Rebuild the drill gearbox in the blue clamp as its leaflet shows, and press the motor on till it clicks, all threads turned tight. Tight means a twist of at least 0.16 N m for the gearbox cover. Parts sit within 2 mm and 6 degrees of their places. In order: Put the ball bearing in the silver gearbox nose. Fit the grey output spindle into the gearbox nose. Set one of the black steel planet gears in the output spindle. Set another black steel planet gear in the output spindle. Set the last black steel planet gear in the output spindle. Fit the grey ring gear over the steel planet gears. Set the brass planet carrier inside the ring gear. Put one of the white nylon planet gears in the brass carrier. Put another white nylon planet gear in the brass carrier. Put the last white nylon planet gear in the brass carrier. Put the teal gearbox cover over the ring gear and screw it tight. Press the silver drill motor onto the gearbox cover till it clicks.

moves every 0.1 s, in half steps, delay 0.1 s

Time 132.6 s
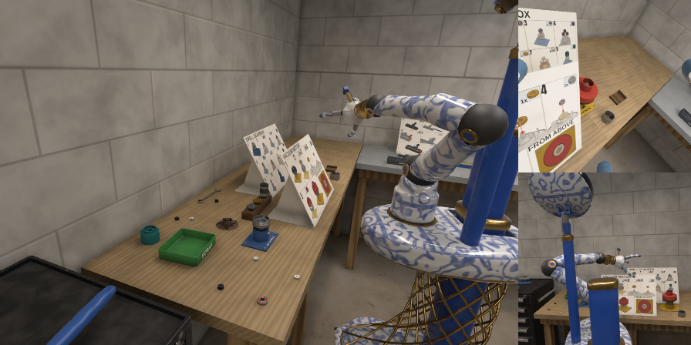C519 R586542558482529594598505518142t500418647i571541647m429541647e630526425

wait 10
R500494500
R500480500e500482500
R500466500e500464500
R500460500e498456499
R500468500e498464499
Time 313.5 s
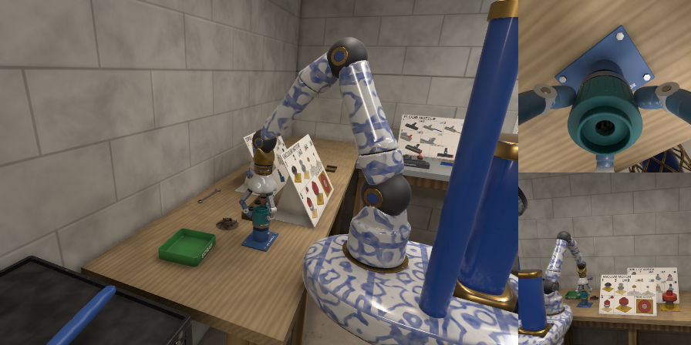C519 R506614478499600501600501501058t500463643i532519641m469519641e553492447

Rt500491504i508505505m490505506
R500500500501476498500t500492502i507504503e506502510
R500500500499434497500t500495500
R500500500498402499500m499501500
R500500500498390499500
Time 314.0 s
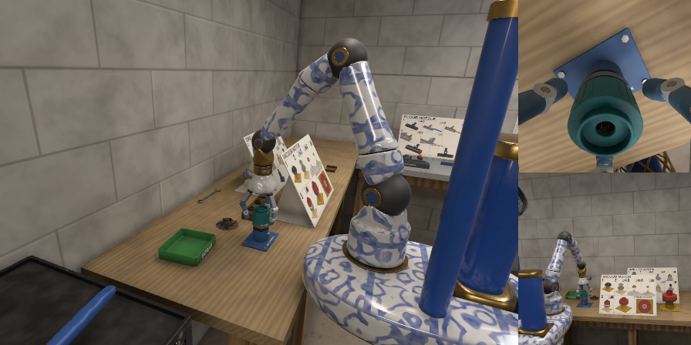C519 R506614478500600501595499532078t500453647i540524647m459524647e555492450

R500498500500388500500i501500500m500500499
R500498500500388500500e519504522
R502500501498390499500
R502502501498390499500
R500500500498390499500
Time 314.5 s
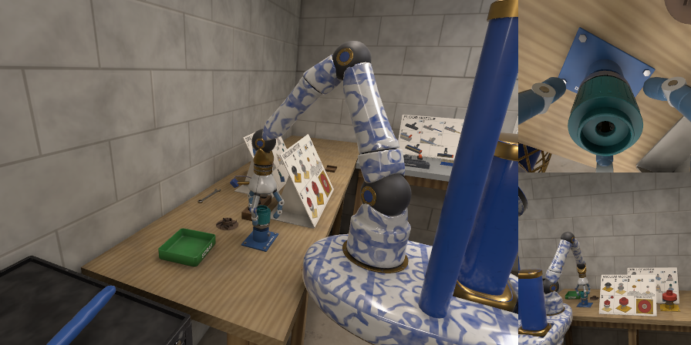C519 R506614478500600501523499597079t500452647i541524647m459524646e559494455

R500500500500390500500e519510527
R500500500500390500500
R500500500498388499500
R498500499498388499500e521514532
R500500500498390499500
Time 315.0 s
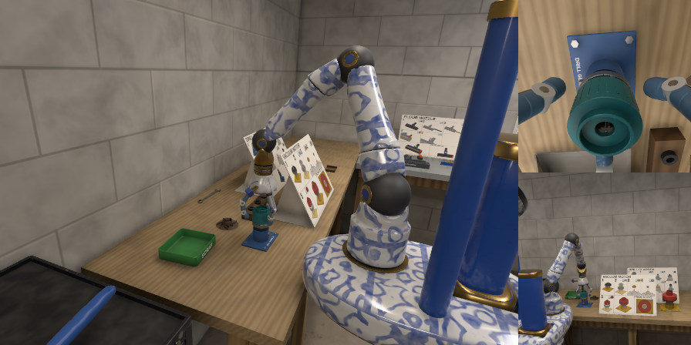C519 R506614478500600501430499571079t500452647i541524647m459524646e564496462

R500500500498390499500
R500500500501390498500e523522536
R500500500500390500500t500505499i496498499m504498499
R500502500498390499500t500507499i491495499m509495499
R500500500498388499500t500502500i498499500m501499500
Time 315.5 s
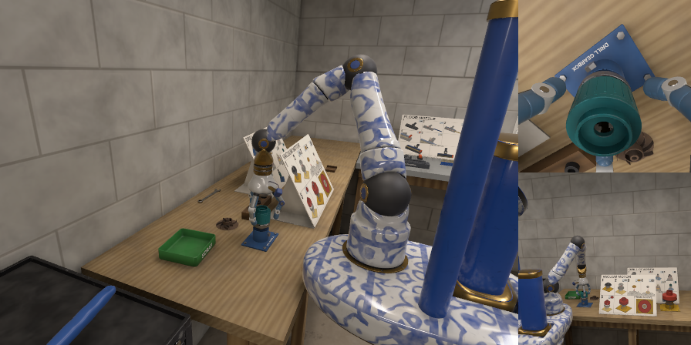C519 R506614478500600501402500478075t500455646i540523646m461523646e571502471

R500500500500388500500t500501499i499499499m501499499e522530538
R501500498500390500500t500504494i497498493m503498493
R500502500501390498500t500509490i492495488m509495488
R498500499501414498500t500509490i496498494m504498494e516530529
R500500500500456500500t500504495i497498494m503498494
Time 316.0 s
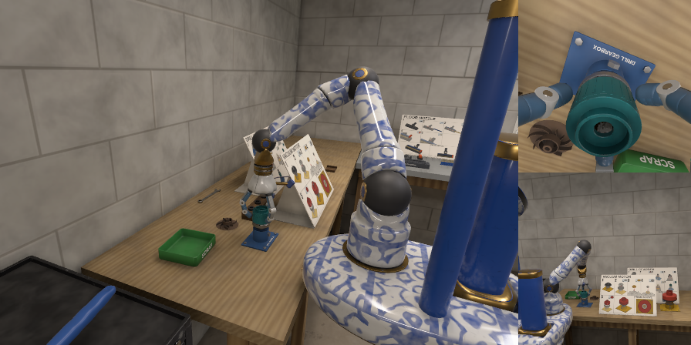C519 R506614478500600501465501406056t500463639i531518638m469518638e576510480

Rt500504500i495497499m504498499
Rt500509502i485491495m515492495
Rt500517497i477486490m523488490
Rt500520494i476485487m524487488
R500500500500508500500t500519493i477486488
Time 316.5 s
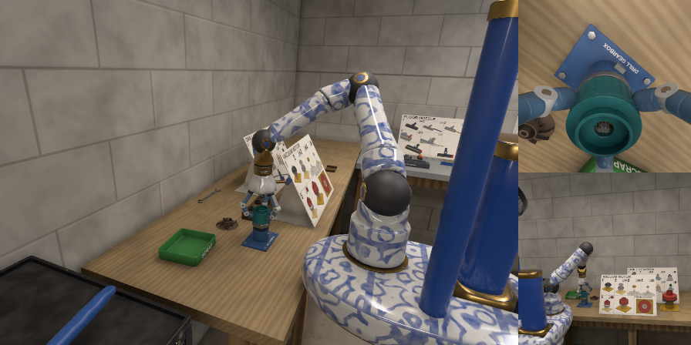C519 R506614478500600501476501403052t500465640i529517637m471516636e576511481

R500500500500546500500t500517493i478486488m522489489
R500500500500586500500i479487489m521489490
R500500500499606502500t500516494i480488490m520489491
R501500498499610502500m519489491e482470467
R503500499499612502500t500515495i480489491m518490492
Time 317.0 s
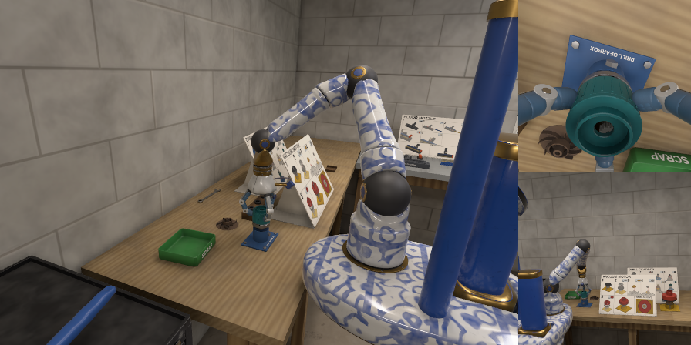C519 R506614478500600501418501443052t500465640i529517637m471516637e572504474

R501500498499612502500i481488491
R501500498502610501500e478476465
R500500500502610501500i482488491
R501500498501612503500
R501500498501612503500
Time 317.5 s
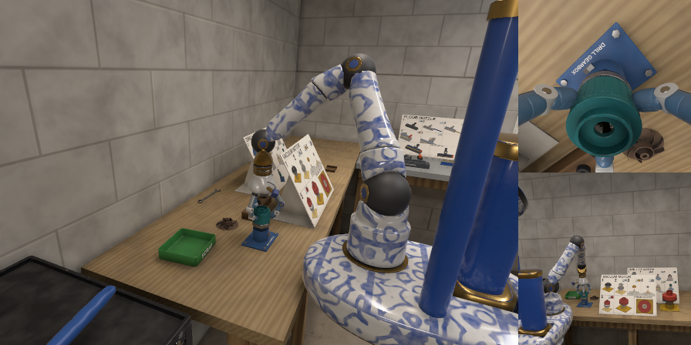C519 R506614478500600501405500530052t500465640i529517637m471517637e566498464

R501500498501610503500e482486471
R501500498502610501500
R501500498502610501500
R500498500502610501500
R500498500502612501500
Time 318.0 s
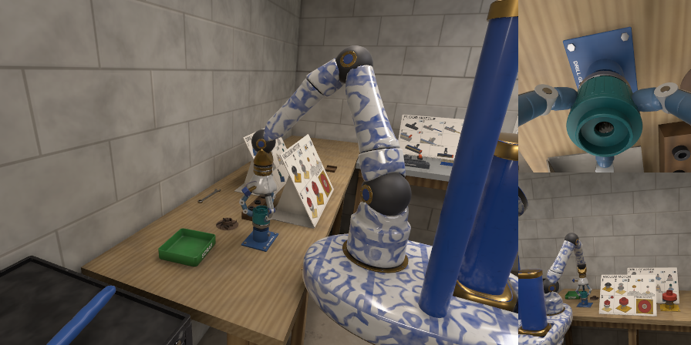C519 R506614478501600500475500597052t500466640i529517637m471517637e560494457

R500500500502612501500t500516494i481488491m519489491e485492478
R498500499502610501500
R498500499502610501500
R498498499502610501500
R500498500503610499500t500511497i485490493m515492493e487496479
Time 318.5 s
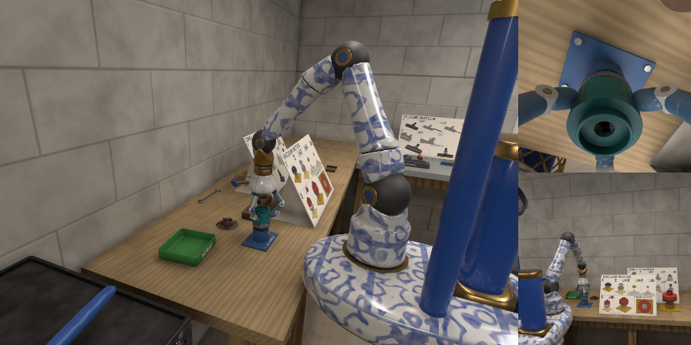C519 R506614478500600500569500573052t500466640i530518637m471517637e556493451

R500500500503610499500t500504499i494496498m505497498
R500500500503604499500t500499501i500500501m500500501
R500498500503566499500t500499502i501501502m499500502
R499500502501524498500t500499502i501501503m499500503
R499502502500504500500t500498503i501501504m498500504
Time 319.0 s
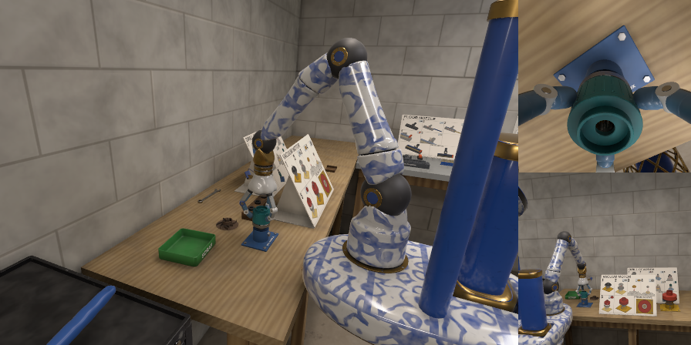C519 R506614478500600501600500502056t500464642i532519639m470518639e553492447

R500502500t500494506i504502507m495502508
Rt500489505i508504506m489506508
R500498500500492500500i507504504m491505505
R500500500500454500500t500495500i505503501m495503501
R500500500501414498500t500498499m499501499e512502519
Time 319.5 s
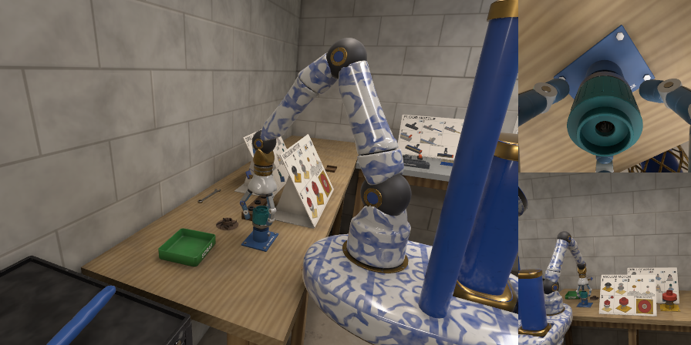C519 R506614478500600501600500507077t500453648i539523647m459524648e554492448

R500500500499394497500
R500500500498390499500
R500500500498388499500
R502500501498388499500
R500500500498390499500e518508524
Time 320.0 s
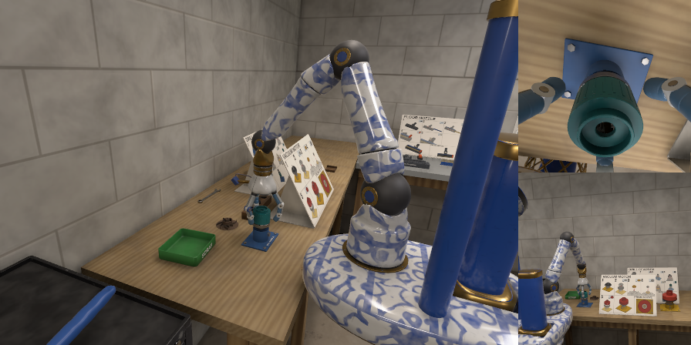C519 R506614478500600501542499591080t500452647i541524647m459524647e557493453

R500500500500390500500
R500500500500390500500
R500500500498390499500e520510530
R500500500498390499500
R500500500498388499500
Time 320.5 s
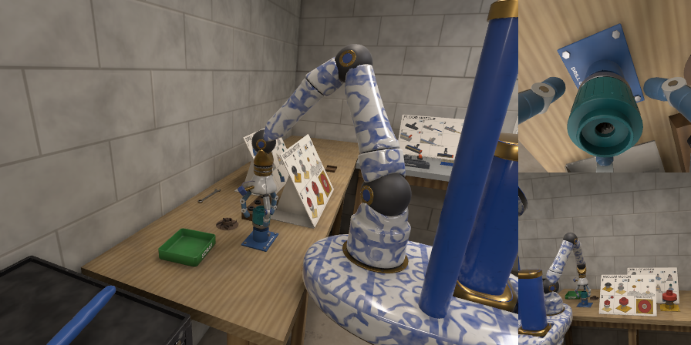C519 R506614478500600501454499589080t500452647i541524647m459524647e562496460

R500500500498388499500e521516532
R500500500498390499500
R502500501500390500500e523520536
R500500500500390500500t500503500i498498500m502498500
R500500500498390499500i497498499m504498499
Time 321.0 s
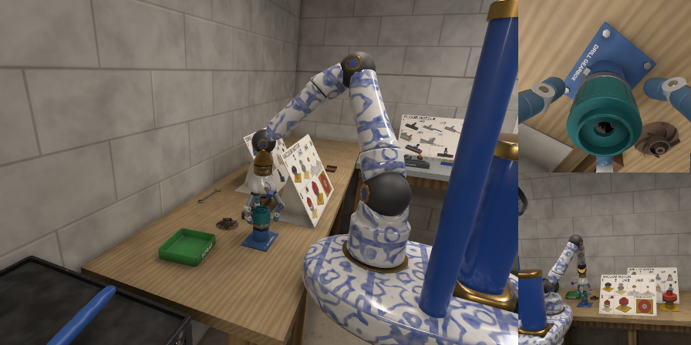C519 R506614478500600501400500508079t500452647i541524647m459524647e569500469

R498500499499390497500t500512498i485491497m515491497e522528538
R498500499501388498500t500503498i497498498m503498498
R500500500500390500500t500508498i491495499m509495498
R501500498498390499500t500498498i503502498m497502498e522534538
R501502498498396499500t500503493i500500494m500500494
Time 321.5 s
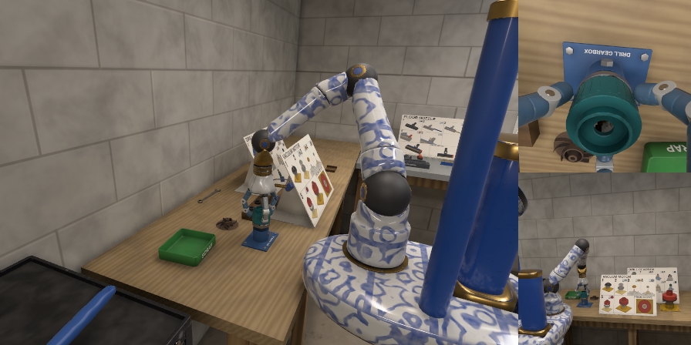C519 R506614478500600501440501420059t500461645i532518645m468518645e575508478

R500502500500434500500t500502494m495503500
R500500500500476500500t500503494i499499494
Rt500503496i497498494
R500500500500500500500t500503498i497498497m501499500
R500500500500508500500t500508501i490494498m514492495
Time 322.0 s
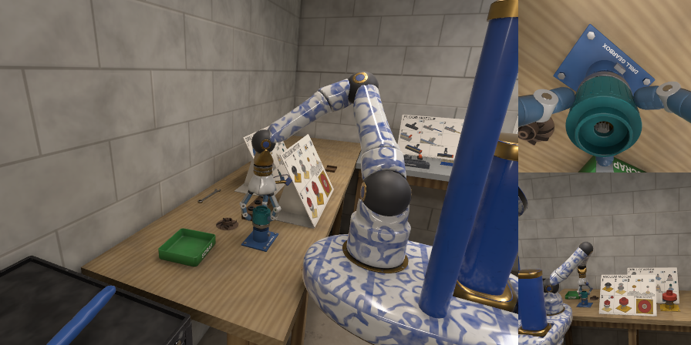C519 R506614478500600500475500403060t500464637i531518636m463521644e576511481

R498498499500546500500t500515499i481489494m526485489
R498498499502588501500t500520495i475486489m529483486e483472472
R500500500502610501500t500520493m525486488
R500500500500614500500t500520492
R500500500499614502500e478472465
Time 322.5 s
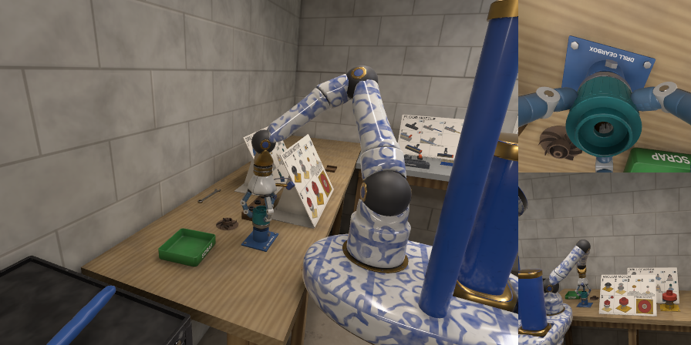C519 R506614478500600501423501436052t500466640i529516637m470517642e571504474

R500500500501614503500
R500500500501614503500
R500500500502614501500e478480467
R500500500502614501500
R500500500501614503500
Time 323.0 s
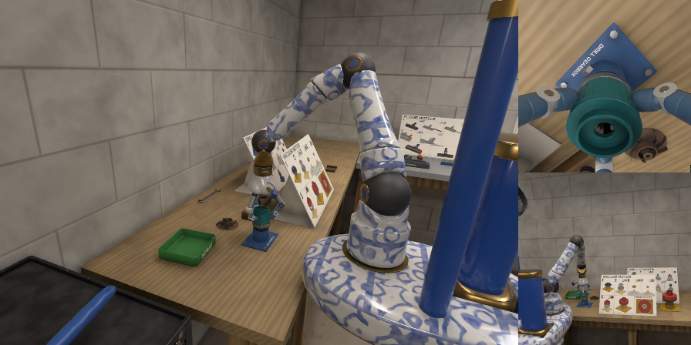C519 R506615478501600501410500543052t500467640i529517637m470517642e565498465

R500498500501614503500
R500498500502612501500
R500500500502612501500e483490474
R500498500502614501500
R502498501502614501500t500519491i477485488
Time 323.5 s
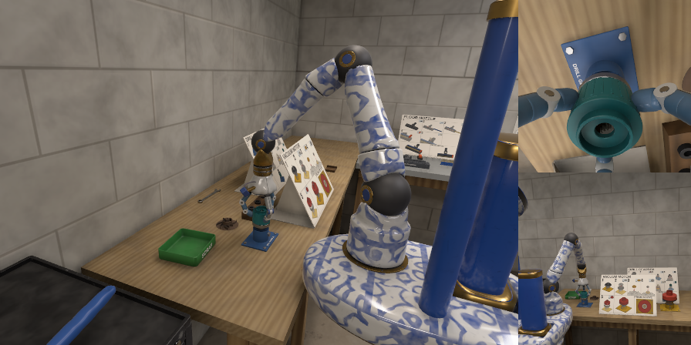C519 R506615478500600500491500600052t500467640i529517637m470517642e560495457

R502500501502608501500
R502498501502582501500
R500498500502554501500
R500498500502538501500
R500498500500534500500
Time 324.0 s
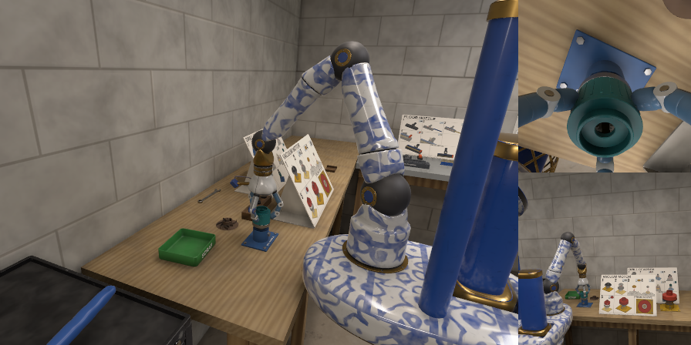C519 R506615478500600500553500585052t500467640i530517637m470518642e557493452

R500498500501536498500e497498498
R500498500501534498500
R502498501502526501500
R500498500502518501500
R500500500500492500500i474488488m522484489
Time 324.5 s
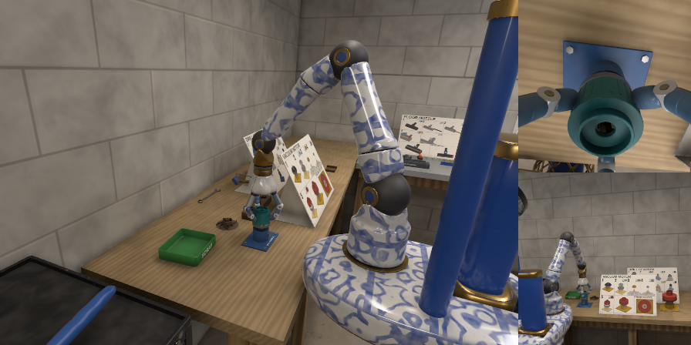C519 R506615478499600501575500566052t500467640i531515638m472519642e556493451

hold
hold
hold
hold
R501500498501522498500
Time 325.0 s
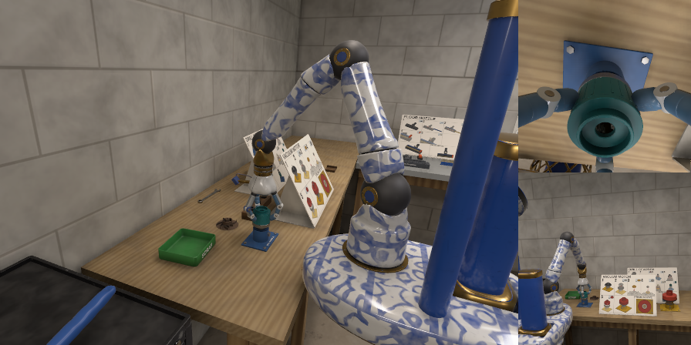C519 R506615478500600500570500571052t500467640i529517638m470517643e556493452

R501500498500538500500t500520490i476485488m524486488
R500500500500530500500
hold
Ri474488487m522483488
hold
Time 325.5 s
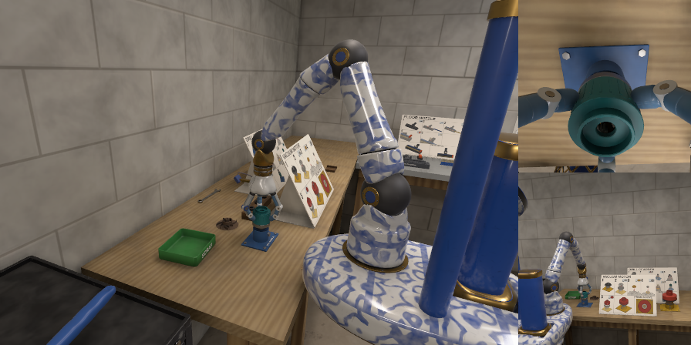C519 R506615478500600501582500558052t500467639i531516638m471519643e555493451

Rt500515493i480491491m517487492
Rt500505498i493496498m506495498
Rt500500501i500500501m500500501
Rt500499502i501500502m499501502
Rt500500502i501501503m499501503
Rt500500503i501501504m499501503
Rt500496505i505503507m495503502
Rt500489505i507505506m490504501
Rt500487504i506505504
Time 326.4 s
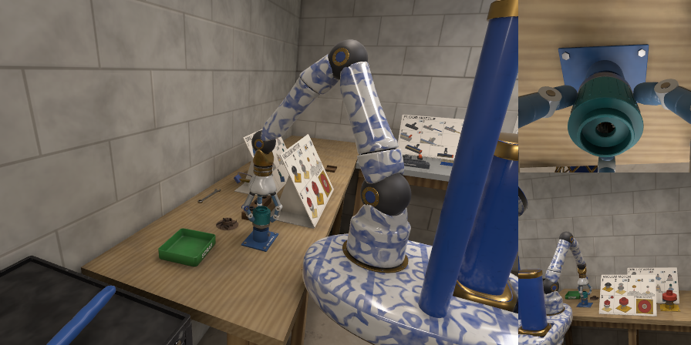C519 R506615478500600500582500557063t500462645i536519645m467522647e555493451

Rt500492501m494501500
Ri502502500m497500500
hold
Ri501501499
hold
Ri500501500
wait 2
R500480500
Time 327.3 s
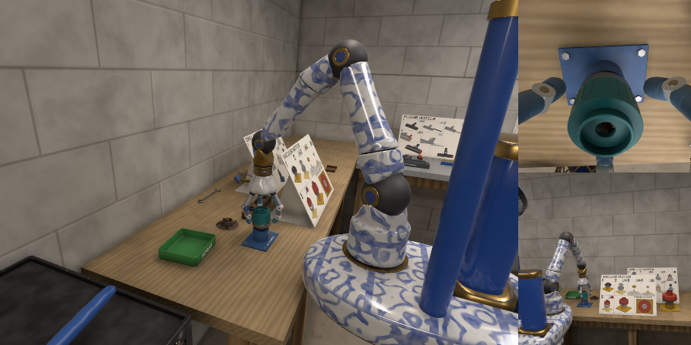C519 R506615478500600500582500557079t500452647i542524647m459524647e555493451

R500460500
R500438500500494500500
R497424505498488499500t500503500i498499500m502499500
R489412519498480499500t500508494i493496495m507496494
R480410535498472499500t500512490i490494490m510494490
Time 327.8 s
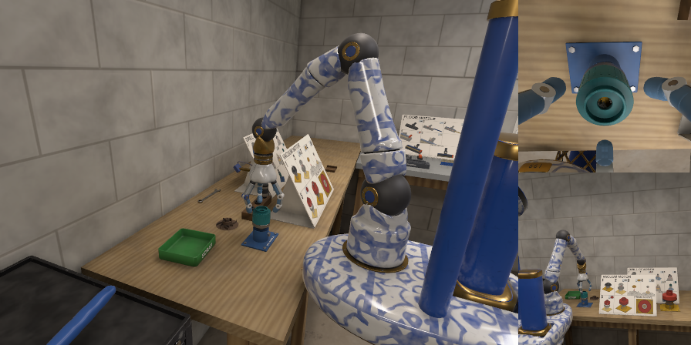C519 R505601478500600500579500562077t500454647i541524647m460523647e561488443

R477418553498466499500t500512488i489494488m510494488
R477430570498462499500t500509496i496497499m504498499e500510532
R479448582500462500500t500508498i489494497m510494497e495518550
R484464590500462500500t500497501i498499496m501499496
R491478594500462500500t500497499m501500495
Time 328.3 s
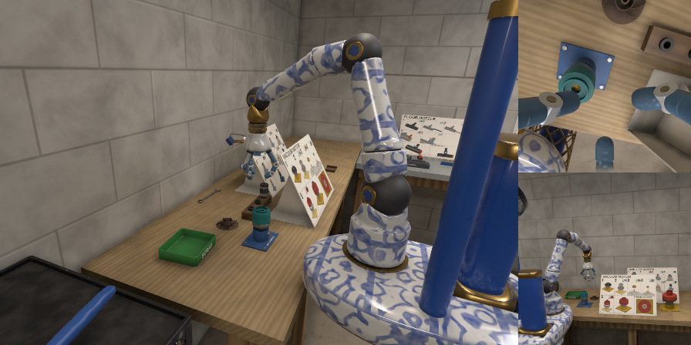C519 R500582495500600500555500583044t500470637i526515638m474515637e561491451

R495490594500462500500t500497497
R502500593501464498500t500501496
R508508592501464498500m499500500
R513516590502462501500t500501499
R519524589502462501500
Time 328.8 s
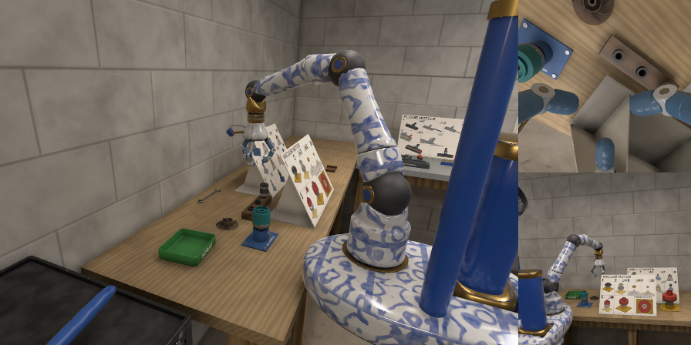C519 R500581519501600499524501597048t500468633i528516633m472516633e558501467

R523534586502462501500e503548559
R524542584500464500500e505556560
R525552581500464500500e504558558
R527562575502466501500
R521568560502470501500
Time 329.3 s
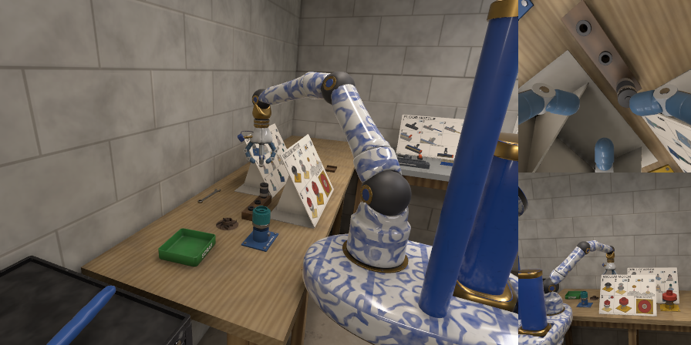C519 R507592541501600499491501600048t500468633i528516633m472516633e559516483

R517566544503474499500
R511556525503480499500
R506544510502488501500
R502524504502494501500
hold
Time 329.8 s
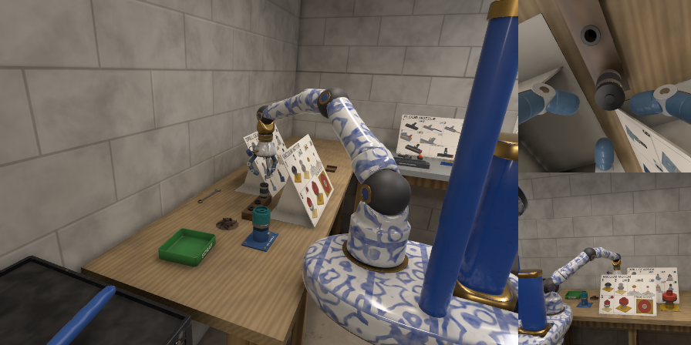C519 R510606550501600500473501596048t500468633i528516633m472516633e559523488

hold
hold
hold
R498512503
R498524508
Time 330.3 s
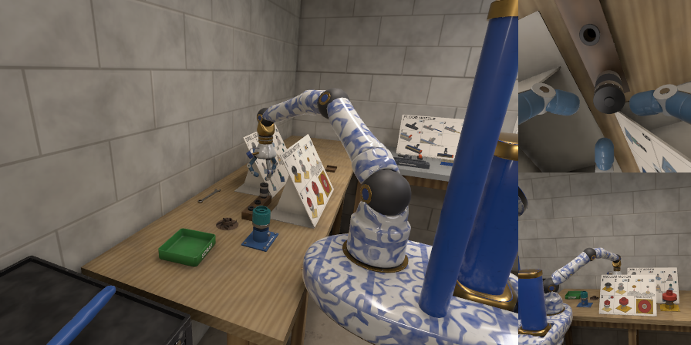C519 R510607550501600500472500596048t500468633i528516633m472516633e559524488

R498536508499500502500
R499542506
R501542503
R499536502
R500528500
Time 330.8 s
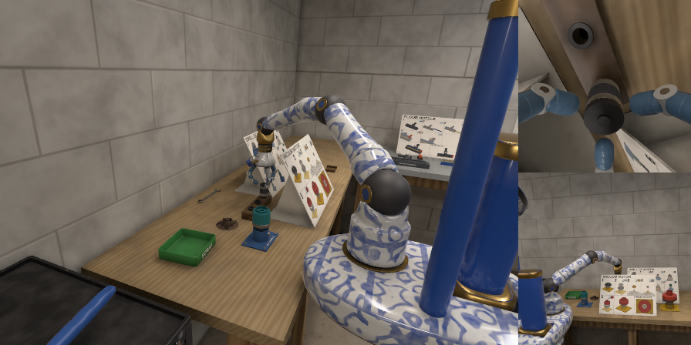C519 R510618551500600500472500596048t500468633i528516633m472516633e558529491

R500520500
hold
hold
hold
R503500499t500505500i495497500m505498500
Rt500510500i491494500m509495500
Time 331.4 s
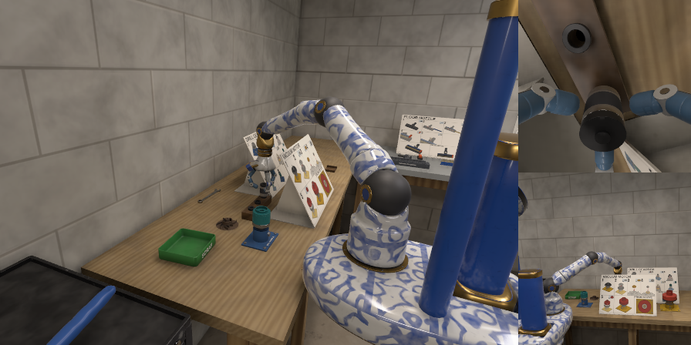C519 R510620551500600500472500596047t500469633i527516633m473516633e558530491

R500500500t500510500i490494500m509495500
Ri495497499m505497499
Rt500500499i499500499m502499498
Rt500506495i492495494m510494493
Rt500512492i484491488m518490487
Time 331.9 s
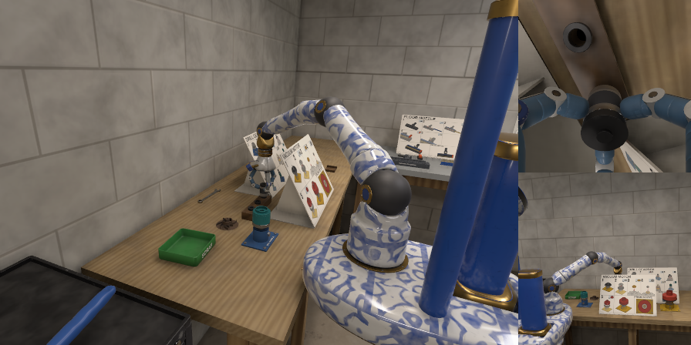C519 R510620551500600500472500596033t500476633i521512633m478513633e558530491

Rt500516490i479488484m522487484
Rt500515491i480489485
Ri480489486m520488486
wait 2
Rt500511494i484492490m516490490
Rt500510494i486492491m515491491
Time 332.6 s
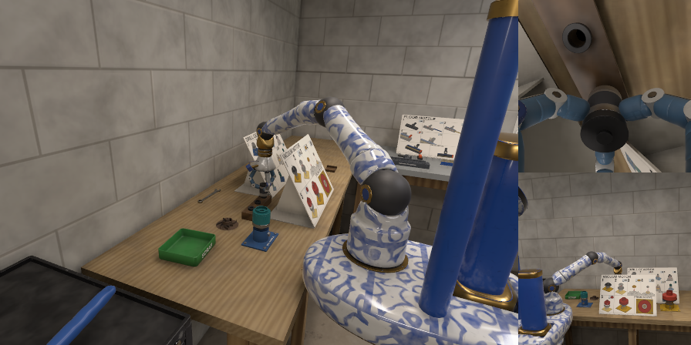C519 R510621551500600500472500596030t500477632i520511632m480512632e558530491

R500496500
hold
hold
hold
R500486500
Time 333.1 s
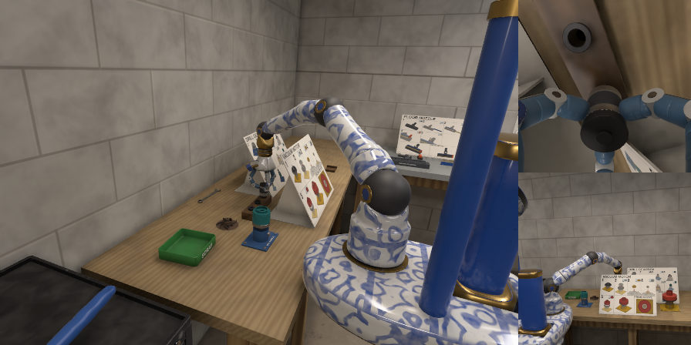C519 R510620551500600500472500596030t500477632i520511632m480512632e558530491

R501470498
R498452495
R497440485e511470485
R494434462t500511494i485492491m516491490
R491432440t500513493i483491489m518489488
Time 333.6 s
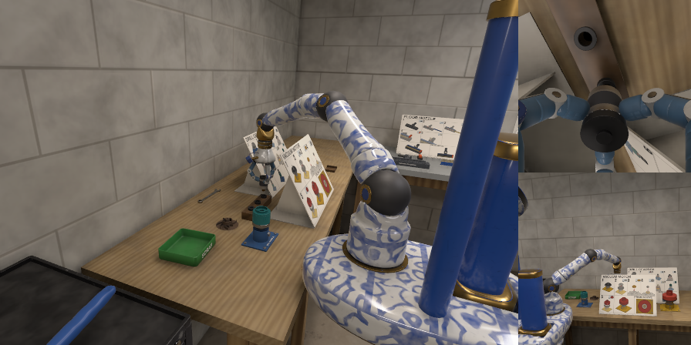C519 R509608548500600500472500596030t500477632i520511632m480512632e560522488

R488440420t500514492i481490487m519488487
R488452411t500515491i480489486m520488485
R491462403
R493468399
R494474398e514448446
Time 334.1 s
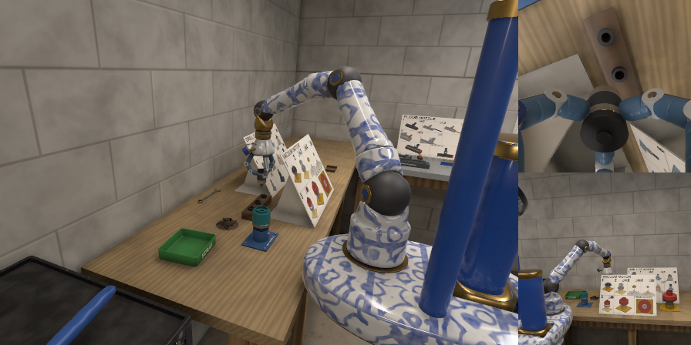C519 R506596524500600501472499596030t500477632i520511632m479512632e563504473

R495480396
R496484397
R497488395
R500492394
R501496397
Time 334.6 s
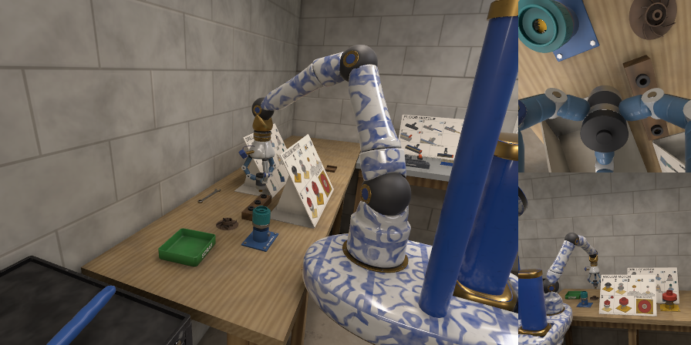C519 R505593497500600501472499596030t500477632i520511632m479512632e565493456

R504500408
R504504420
R504510440
R503512458
R503508479
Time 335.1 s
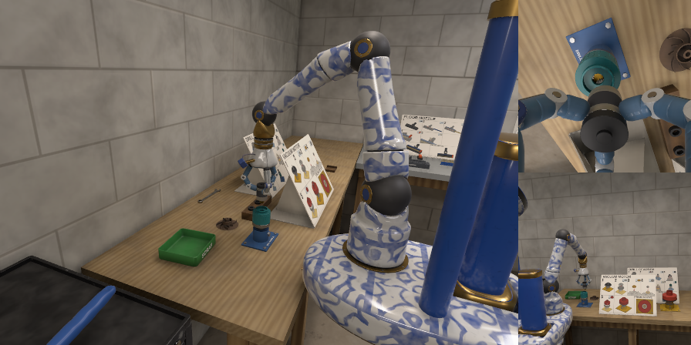C519 R506594479500600500472500596030t500477632i520511632m479512632e566488445

R499502493
hold
hold
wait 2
R500502500
R500508500
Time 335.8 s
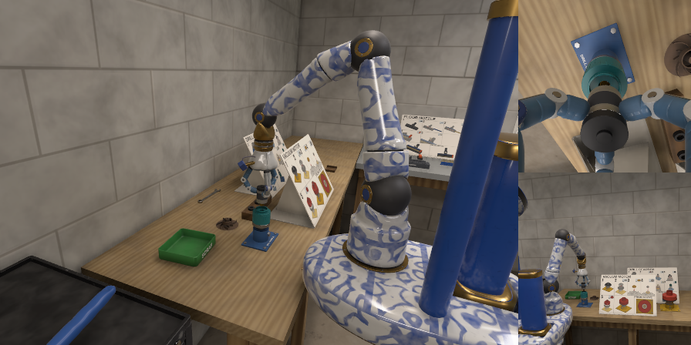C519 R506595478500600500472500596030t500477632i520511632m479512632e566488445

R501510498
R501510498e502504513
R501510498e502504513
R500510500
R498510499
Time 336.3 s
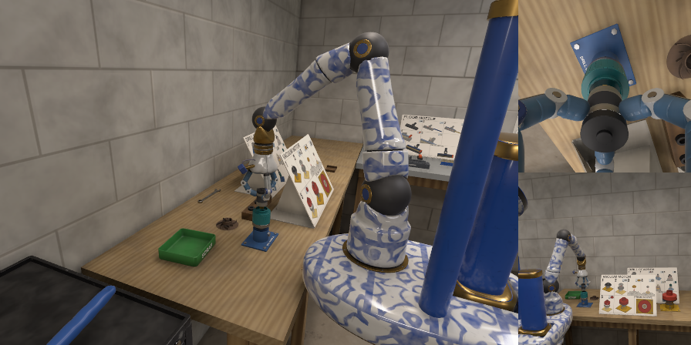C519 R506598477500600500472500596030t500477632i520511632m479512632e565489447

R500510500
R500510500
R500508500
R500506500
R502504501
